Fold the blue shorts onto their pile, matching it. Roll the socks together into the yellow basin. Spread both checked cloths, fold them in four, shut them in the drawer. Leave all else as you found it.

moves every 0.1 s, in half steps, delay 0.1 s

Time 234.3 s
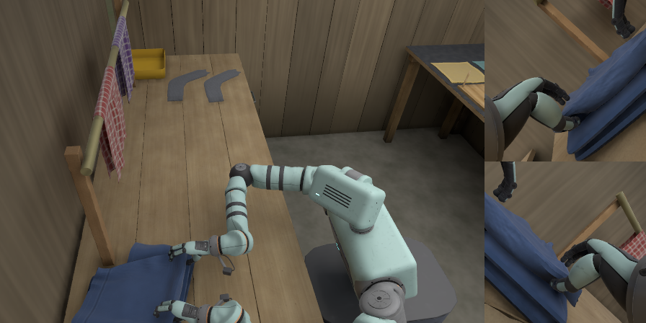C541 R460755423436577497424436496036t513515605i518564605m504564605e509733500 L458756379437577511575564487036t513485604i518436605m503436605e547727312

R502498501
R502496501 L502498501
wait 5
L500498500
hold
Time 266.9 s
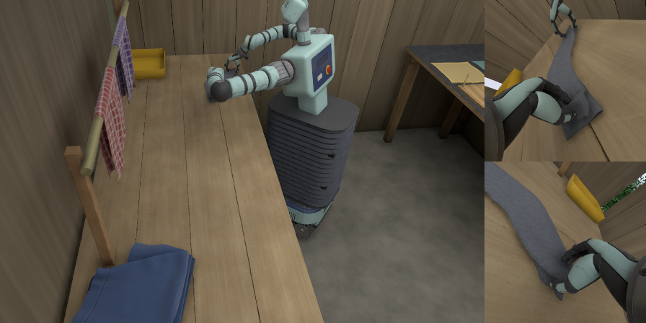C541 R495765765500600500402500518040t513513604i518566605m504566605e576718809 L474767692500600500523500403014t513471604i518444605m503444605e486704598

R506468497499486511500 L504484497502500501500t500514500i500491500m500491500
R508480498498482515500 L502486496t500513500i500492500m500492500
R510488494498478517500 L502488496504502500500
R513490489497474519500 L502490496
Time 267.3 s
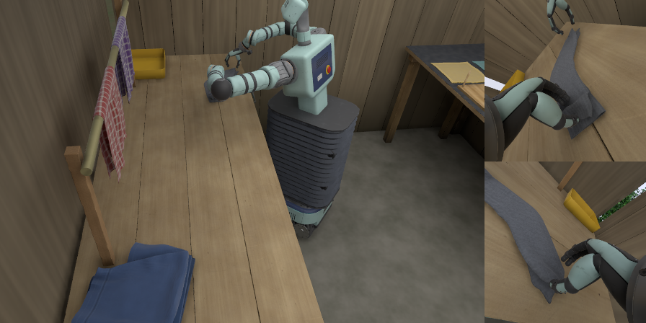C541 R496759765491600499401492507040t513513604i518566605m504566605e582717812 L474764691499600501523501403037t513485605i518435605m503435605e487702597

R516492484498474520500 L502492496504500500500
R520494481498476520500 L504494497504500502500
R521496479497476519500 L504494497504502502500
R522498476497474519500 L501494498504502500500
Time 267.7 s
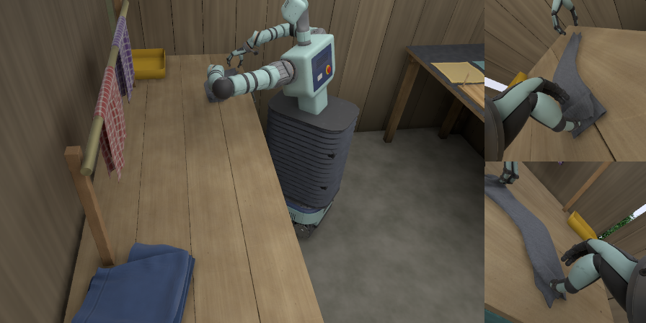C541 R499758761478597494403477489040t513513604i518566605m504566605e590721814 L474762691499600504522504402040t513487604i518434605m503434605e489700596

R524498472497474519500 L501496498504502500500
R528498470497476519500
R529500468497476519500 L501498498504502502500
R525500471498480515500
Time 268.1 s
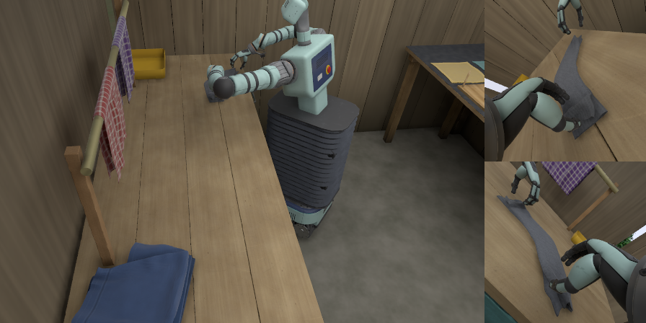C541 R504757755466593487411464471040t513513604i518566605m504566605e597725815 L474762691499600507520507402040t513487604i518434605m503434605e489699595

R519500478499486511500
R511500488
hold
R501500498500498500500
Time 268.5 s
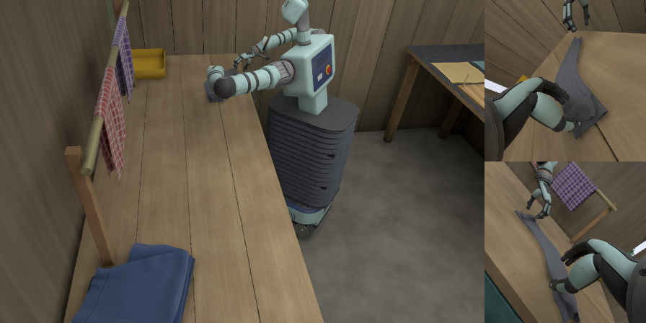C541 R507757751461591483417458464040t513513604i518566605m504566605e599726815 L474762691498600508520508402040t513487604i518434605m503434605e490699595

hold
R502500501
hold
Lt500503500i500497500m500497500
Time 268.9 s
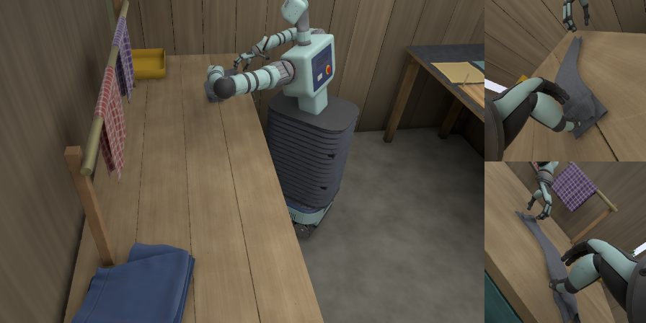C541 R507757751461591483417458463040t513513604i518566605m504566605e599725815 L474762691498600508520508402040t513487604i518434605m503434605e490699595

L504502502
L503504504
L503508506498500499500
L502512508496500500500
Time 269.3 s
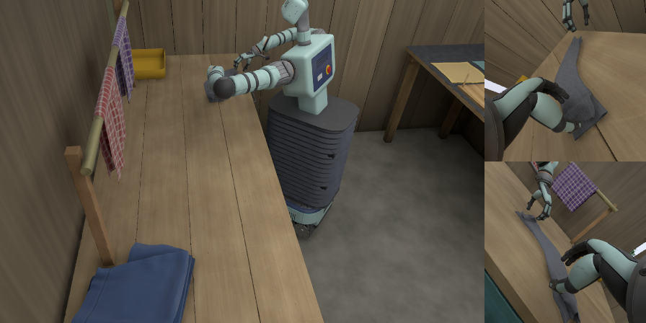C541 R507757751461591483417458463040t513513604i518566605m504566605e599725815 L474762691498600508520508402045t513490604i518432605m503432605e489701596

L502514508496502500500
L503514506496502500500
L504514505496500498500
L502514501
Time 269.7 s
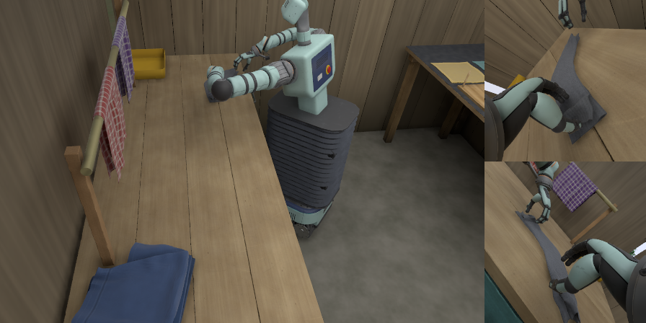C541 R507757751461591483417458463040t513513604i518566605m504566605e599725815 L475765693499600504519504402046t513490604i518431605m503431605e487704598

L503514499
L503514499499500502500
L501512498
L500508500
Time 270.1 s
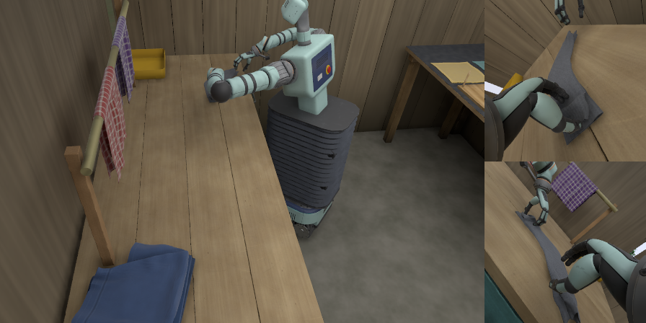C541 R507757751461591483417458463040t513513604i518566605m504566605e599725815 L475769693499600503519504402046t513490604i518431605m503431605e486706598

L502504501
hold
hold
L502504501t500494500i500505500m500504500
L501504503
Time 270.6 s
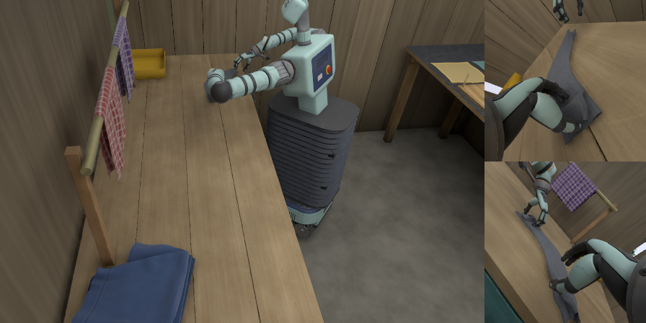C541 R507757751461591483417458463040t513513604i518566605m504566605e599725815 L475769693499600503519504402045t513490604i518432605m503432605e486707598

L500504504i500505500m500504500
L500504504t500495500i500505500m500504500
L501504503i500505500m500504501
L501504503t500496500i500505500m500504501
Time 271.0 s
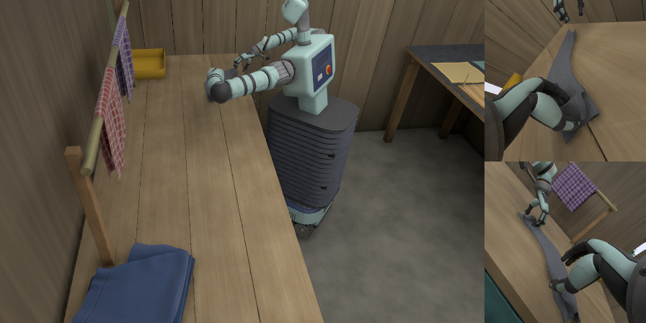C541 R507757751461591483417458463040t513513604i518566605m504566605e599726815 L474769694499600504519504402035t513485605i518438605m503437605e485707599

L501504503t500496500i500505500m500504500
L501504503t500495500i500505500m500505500
L501504503i500506500m500505500
L501504503t500495500i500506500m500505500
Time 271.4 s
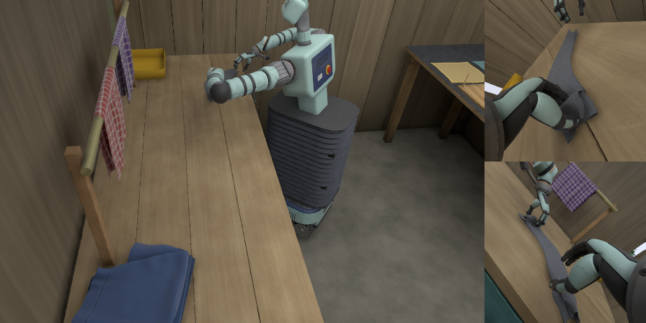C541 R507757751461591483417458463040t513513604i518566605m504566605e599725815 L474769695499600504519504402026t513481605i518443606m503443605e485708600

L501504503t500495500i500506500m500505500
L501506503t500495500i500507500m500505500
R501500498 L501506503t500495500i500507500m500505500
L501506503t500495500i500507499m500505500
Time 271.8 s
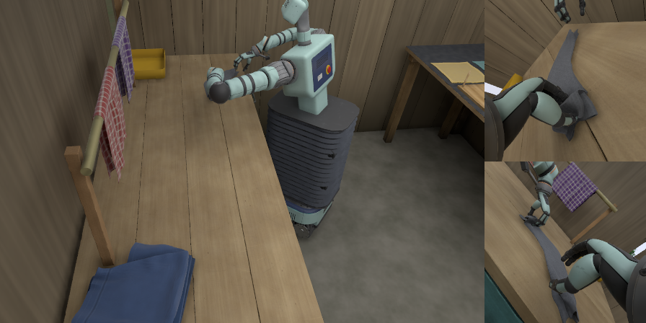C541 R507757751461591483417458463040t513513604i518566605m504566605e599726815 L474769696499600504519504402015t512476605i518449606m503449605e484709601

L499506502t500494500i500508499m500505500
L499506502t500494499i500507499m500505500
L501506503t500493499i500507499m500505500
L501506503t500493499i500507498m500505500
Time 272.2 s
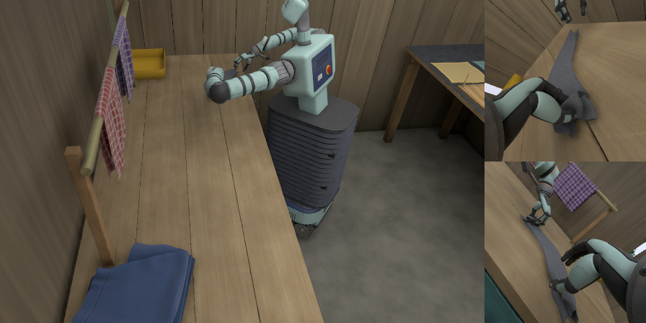C541 R507757751461591483417458463040t513513604i518566605m504566605e599726815 L474769697499600504519504402005t513473605i518455606m503454605e484709602

L501506503t500497499i499502499m500505500
L501506503t500498499m500505500
L501506503m500506500
L501506503t501482495i499509497m500504498
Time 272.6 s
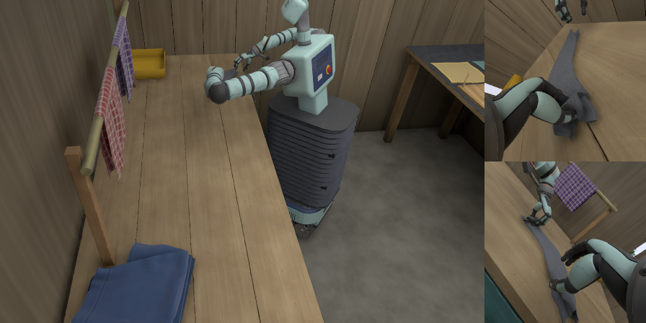C541 R507757751461591483417458463040t513513604i518566605m504566605e599726815 L474769698499600504519504402004t513475605i517457605m503459606e483710602

Lt503468487i499517492m501507495
Lt506459477i498524486m501510492
Lm501511492
L500506500i498524486
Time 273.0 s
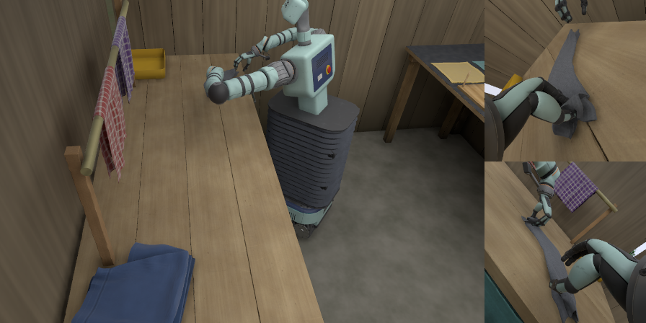C541 R507757751461591483417458463040t513513604i518566605m504566605e599726815 L473769698499600504519504402000t513471605i517458605m504459605e483710603

hold
Lm501512493
Lt505461478
Lt505461477i497525485
hold
hold
Lt505460477
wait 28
L502500501494500499500
L501492503489500496500
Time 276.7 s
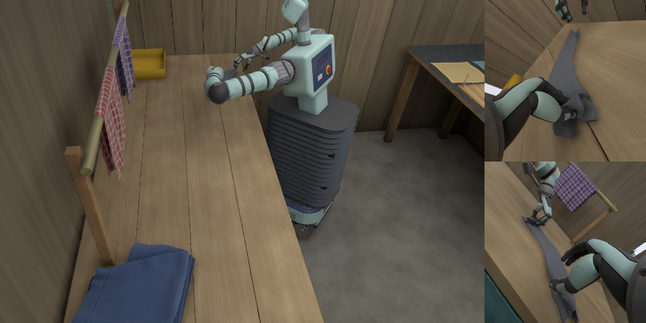C541 R507757751461591483417458463040t513513604i518566605m504566605e599726815 L473769698499600503519503402000t513471605i518458605m504459604e483710603

L502484505482500495500
L502478508475500495500m501512493
L501478510472502496500
L500482512472502493500
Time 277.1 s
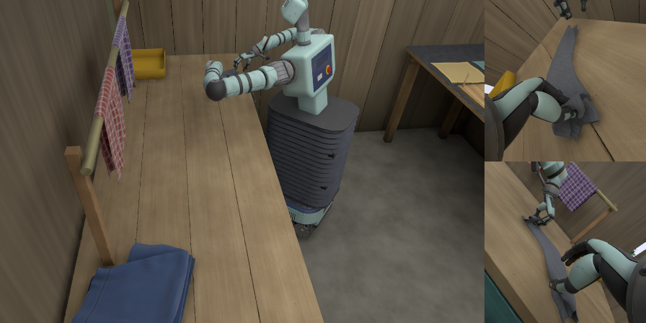C541 R507757751461591483417458463040t513513604i518566605m504566605e599726815 L473766699502599488519487403000t513471605i518458605m503459604e478709611

L499486513472500493500
L498488515471500495500
L498490515471500495500
L500492516471500495500
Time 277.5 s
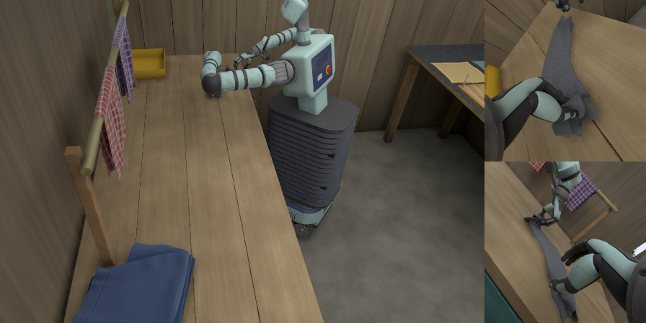C541 R507757751461591483417458463040t513513604i518566605m504566605e599726815 L473763702507594466518466408000t513471605i518458605m503460604e474707623

L500496516471502495500
L498500517472502493500
L498504517472500493500
L499504518471500495500
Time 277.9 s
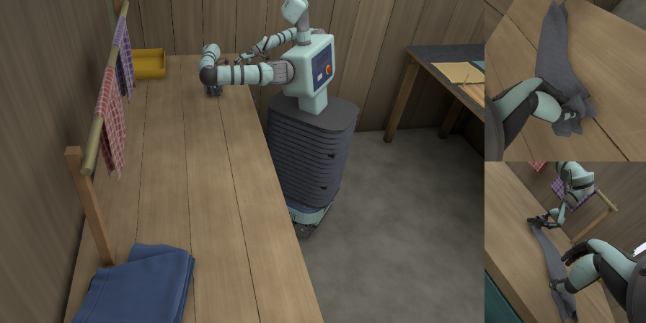C541 R507757751461591483417458463040t513513604i518566605m504566605e599726815 L472762705511584446515445418000t513471605i518458605m503460604e471706638

L498506520472500496500
L498508520472500496500
L498512520471500495500
L499512518473500494500
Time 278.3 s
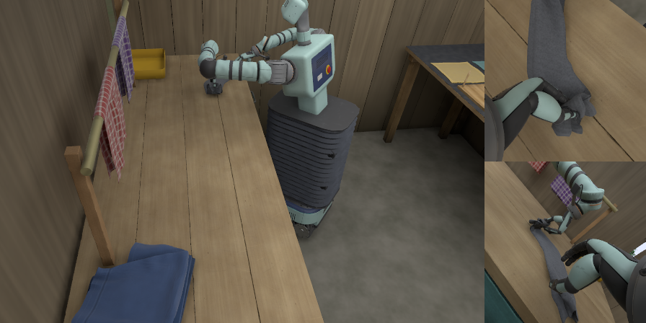C541 R507757751461591483417458463040t513513604i518566605m504566605e599726815 L471763708514569429513428432000t513471605i518458605m503460604e471705653

L498512515478500495500
L499510511483500498500
hold
hold
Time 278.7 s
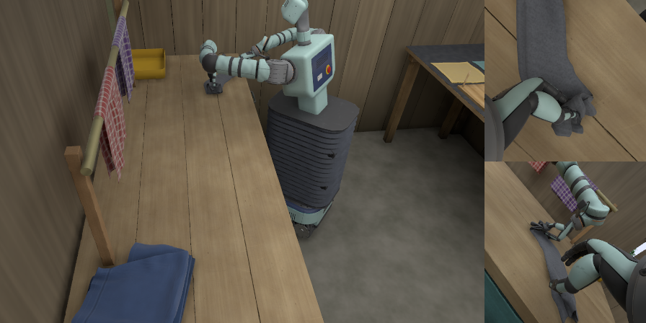C541 R507757751461591483417458463040t513513604i518566605m504566605e599726815 L471765711516557420511418444000t513471605i518458605m503460604e473705662

hold
L501502498
hold
hold
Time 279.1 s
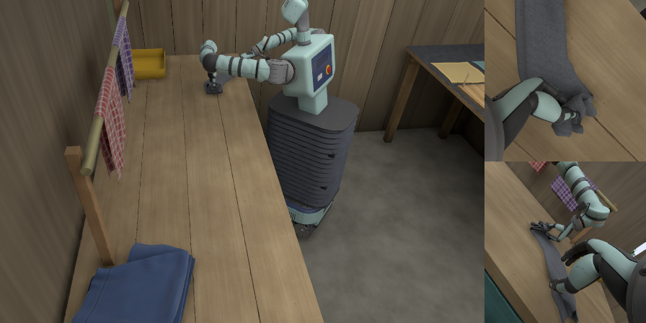C541 R507757751461591483417458463040t513513604i518566605m504566605e599726815 L471765711516557420511418444000t513471605i518458605m503460604e472705662

L499498511
L498498520
L499500513
hold
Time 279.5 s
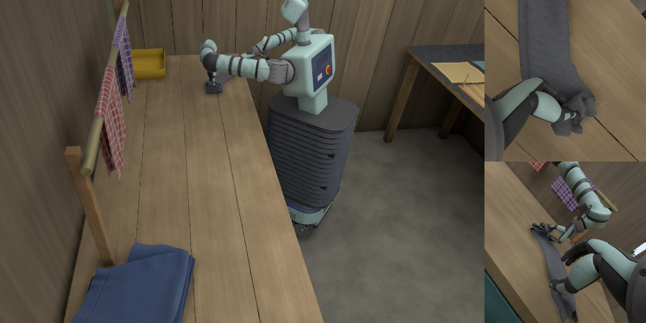C541 R507757751461591483417458463040t513513604i518566605m504566605e599726815 L471765714516557420511418444000t513471605i518458605m503460604e473705665

L501500498
hold
hold
L503498499t505461478
L501496498t503471486i498516491m501504496
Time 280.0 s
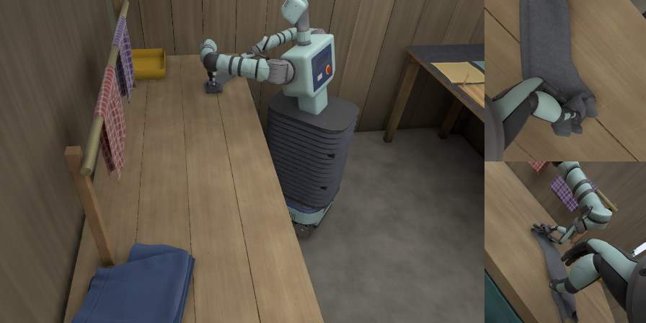C541 R507757751461591483417458463040t513513604i518566605m504566605e599726815 L470765714516557420511418444000t513471605i518458605m503460604e473705665

L501494498t501492497i500495500m500491500
L501494498t500508500i500484501m500482501
Lt499512500i500482500m499483501
L500496500t499514500i499485499m499487500
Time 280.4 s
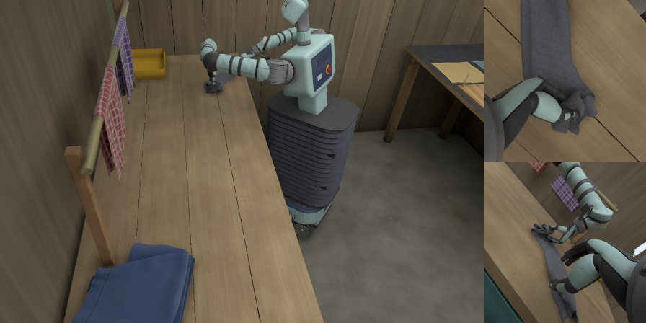C541 R507757751461591483417458463040t513513604i518566605m504566605e599726815 L470764714516557420511418444013t513473604i518448606m504447605e473705665

L502494501t500506500i500494499m500496500
L503494499i500500499
L501494498t500499500i500502500
hold
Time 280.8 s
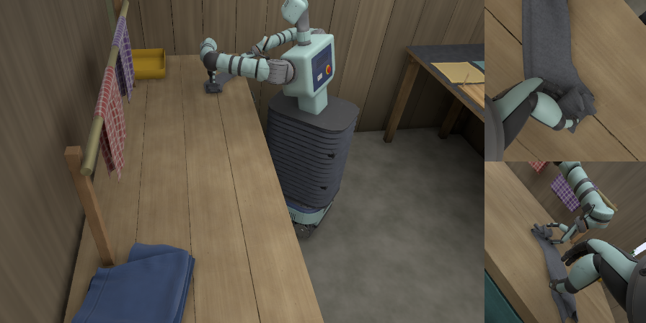C541 R507757751461591483417458463040t513513604i518566605m504566605e599726815 L470763714516557420511418444030t513482604i518439605m504440605e473704665

L501498498
hold
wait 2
L500498509
L498498520
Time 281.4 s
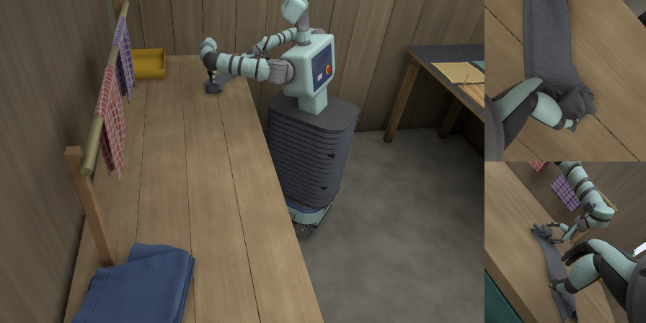C541 R507757751461591483417458463040t513513604i518566605m504566605e599726815 L470763714516557420511418444028t513481604i518440605m504440605e473704666

L497498526502500501500
L496496528506500501500
L496490523517500502500
L498486517527500506500
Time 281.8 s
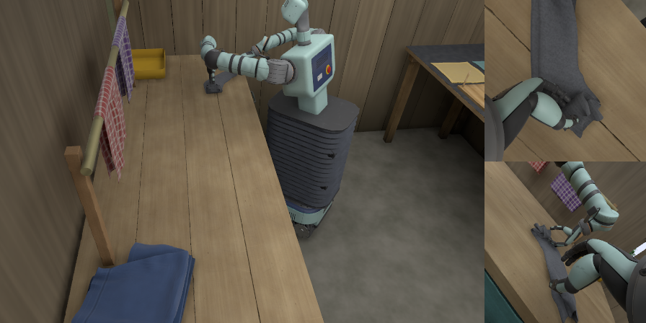C541 R507757751461591483417458463040t513513604i518566605m504566605e599726815 L469762721516560422512420441028t513481604i518440605m504440605e474704669

L499482511528500507500
L500480504530500508500
L501482498531500506500
L501484494531500506500
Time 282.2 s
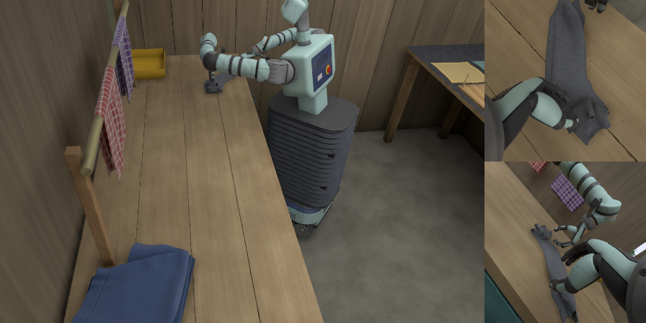C541 R507757751461591483417458463040t513513604i518566605m504566605e599726815 L469759723512577437515436425028t513481604i518440605m504440605e472704659

L503486490529500505500
L502488488529500505500
L504490484529500505500
L504490480531498506500
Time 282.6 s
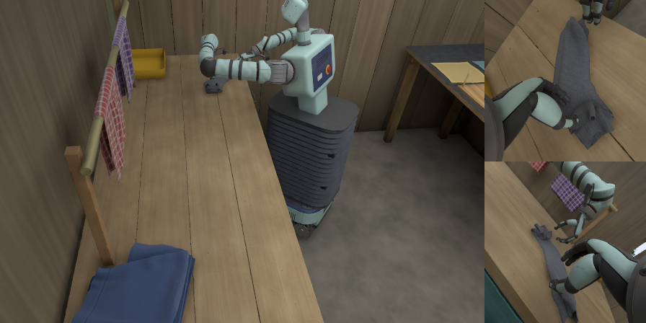C541 R507757751461591483417458463040t513513604i518566605m504566605e599726815 L469756722508590456517456412028t513481604i518440605m504440605e471706645

L505490475531498506500
L507492472528500507500
L506494473522500505500
L504496480517500502500
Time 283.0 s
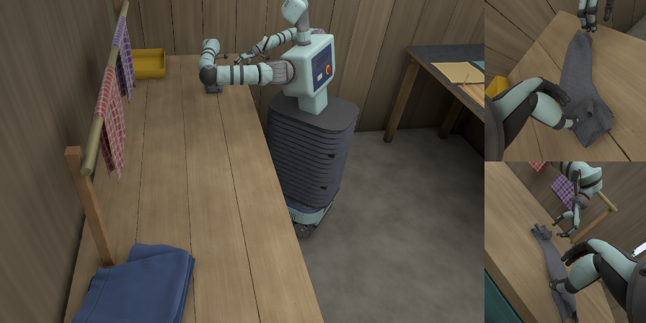C541 R507757751461591483417458463040t513513604i518566605m504566605e599726815 L470754718504597477519477404028t513481604i518440605m504440605e472708630

L503498490
hold
hold
L502500492506500501500t500506500i500494500m500494500
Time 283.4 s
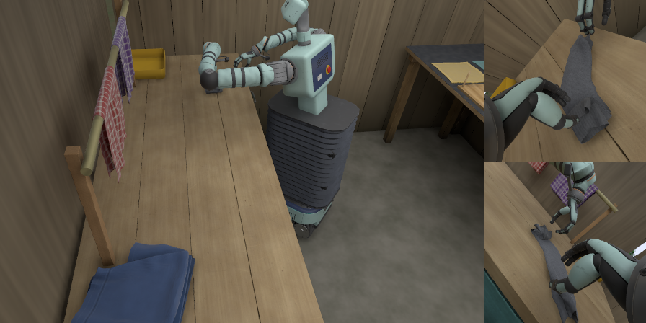C541 R507757751461591483417458463040t513513604i518566605m504566605e599726815 L470754716503598483519482403028t513481604i518440605m504440605e473708627

L505500482514500503500t500510500i500490500m500490500
L505502475522500505500
L507504472527500506500
L507504472529500505500
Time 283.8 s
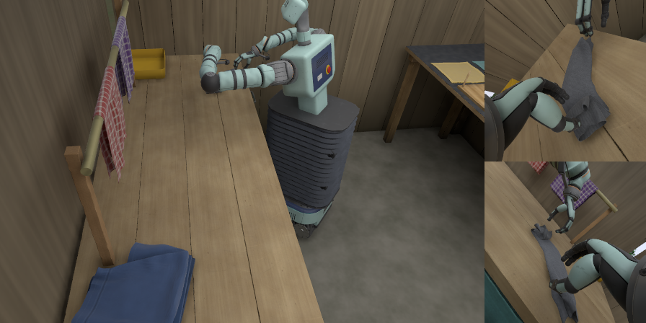C541 R507757751461591483417458463040t513513604i518566605m504566605e599726815 L471754712501600495519495402046t512490604i518431605m504431605e476710616

L506506473531500506500
L505508478531500506500
L505508482531498506500
L503514486528498507500
